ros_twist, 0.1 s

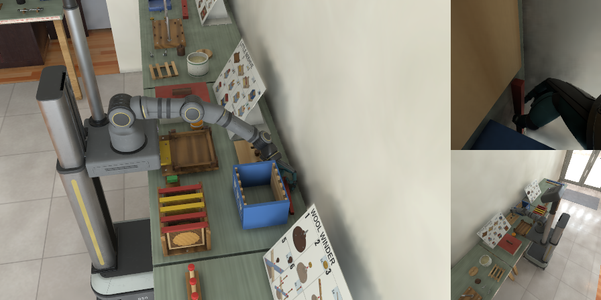R 664 -235 14, -15 -74 -65, 98 -20 0, 16, tips 13 19 104, 13 59 105, 5 36 62. Base. Camera 223 -1366 1350, 12 72 -69, 99 -17 0

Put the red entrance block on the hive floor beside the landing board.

twist: {linear: {x: 0.000, y: 0.000, z: 0.000}, angular: {x: 0.00, y: 0.00, z: 0.00}}
gripper: {position: 0.016}
thumb: {thumb_x: 0.000, thumb_y: 0.000, thumb_z: 0.000}
index: {index_x: 0.000, index_y: 0.000, index_z: 0.000}
middle: {middle_x: 0.000, middle_y: 0.000, middle_z: 0.000}
cmd_vel: {linear: {x: 0.000, y: 0.000}, angular: {z: 0.00}}
